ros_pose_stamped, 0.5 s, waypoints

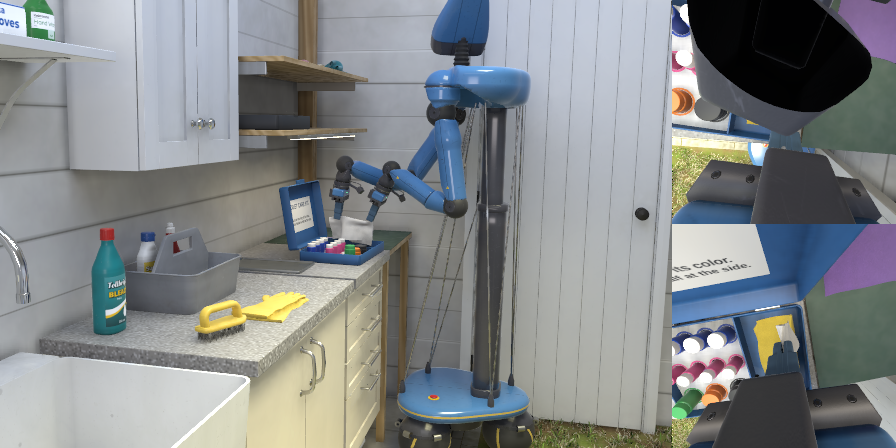R 516 115 145, 14 -5 -99, -4 -100 5, 2. L 372 121 144, 39 -7 -92, -5 -100 6, 2. Base. Camera -272 3079 538, 26 -96 -14, -97 -26 1
right_pose: {position: {x: 0.5164, y: 0.1151, z: 0.1446}, orientation: {x: 0.997, y: -0.019, z: 0.073, w: 0.025}}
right_gripper: {position: 0.0021}
left_pose: {position: {x: 0.3724, y: 0.1206, z: 0.1436}, orientation: {x: 0.979, y: -0.020, z: 0.201, w: 0.033}}
left_gripper: {position: 0.0019}
base: {forward: 0.0000, left: 0.0000, turn_left: 0.000}

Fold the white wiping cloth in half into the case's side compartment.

right_pose: {position: {x: 0.5170, y: 0.1133, z: 0.1452}, orientation: {x: 0.996, y: -0.025, z: 0.077, w: 0.027}}
right_gripper: {position: 0.0000}
left_pose: {position: {x: 0.3732, y: 0.1213, z: 0.1436}, orientation: {x: 0.979, y: -0.021, z: 0.199, w: 0.027}}
left_gripper: {position: 0.0003}
base: {forward: 0.0000, left: 0.0001, turn_left: 0.000}
